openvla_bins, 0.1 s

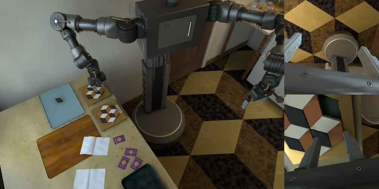R -291 -43 1369, 3 60 80, 84 -44 30, 44. L 600 48 1079, 2 60 80, -94 29 -19, 110. Base. Camera 1108, -2 -60 -80

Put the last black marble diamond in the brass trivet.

114 130 125 128 127 127 103 128 128 128 128 128 128 255 128 128 128
